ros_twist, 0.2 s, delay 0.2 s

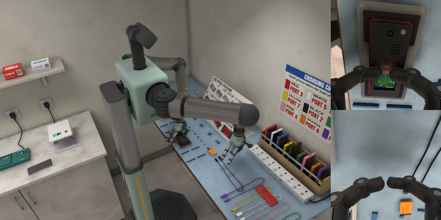R 456 -288 924, 0 1 -100, -97 -25 0, 2, tips 0 -11 129, 23 103 129, 0 9 130, -23 103 129. L 263 47 878, 1 1 -100, 100 1 1, 8, tips 0 14 129, 23 -94 136, 0 -12 130, -23 -95 136. Base. Camera -286 -1141 2066, 29 75 -59, 90 -43 -10

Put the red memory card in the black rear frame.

right_twist: {linear: {x: 0.000, y: 0.000, z: 0.000}, angular: {x: 0.00, y: 0.00, z: 0.00}}
right_gripper: {position: 0.003}
right_thumb: {thumb_x: 0.000, thumb_y: 0.000, thumb_z: 0.000}
right_index: {index_x: 0.000, index_y: 0.000, index_z: 0.000}
right_middle: {middle_x: 0.000, middle_y: 0.000, middle_z: 0.000}
right_ring: {ring_x: 0.000, ring_y: 0.000, ring_z: 0.000}
left_twist: {linear: {x: 0.002, y: 0.000, z: 0.009}, angular: {x: 0.00, y: 0.00, z: 0.00}}
left_gripper: {position: 0.018}
left_thumb: {thumb_x: 0.000, thumb_y: 0.013, thumb_z: 0.003}
left_index: {index_x: 0.000, index_y: -0.005, index_z: -0.002}
left_middle: {middle_x: 0.000, middle_y: -0.013, middle_z: 0.003}
left_ring: {ring_x: 0.000, ring_y: 0.000, ring_z: 0.000}
cmd_vel: {linear: {x: 0.000, y: 0.000}, angular: {z: 0.00}}
